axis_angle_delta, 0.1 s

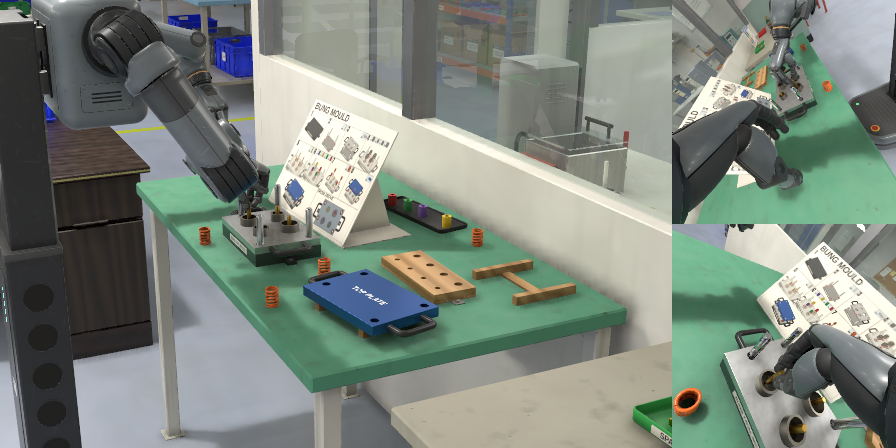R 414 120 101, 5 7 -100, 84 54 8, 1, tips 17 35 124, 24 55 126, 6 50 122, -14 43 56. L 416 421 192, 0 0 -100, -27 96 0, 61, tips 17 -8 124, 27 -85 125, 6 -86 125, -13 -40 67. Base. Camera -330 -2001 828, 39 86 -33, 91 -42 -1

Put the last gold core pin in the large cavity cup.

right position: 0.0 0.0 -0.6; rotation: 0.24 -0.57 0.79 0.1; gripper: 0.0; thumb: 0.3 1.1 -0.3; index: -0.1 -1.2 -0.4; middle: 0.0 0.1 0.0; ring: 0.0 0.0 0.0
left position: 0.0 0.0 0.0; gripper: 6.1; thumb: 0.0 0.0 0.0; index: 0.0 0.0 0.0; ring: 0.0 0.0 0.0
base: 0.0 0.0 0.0
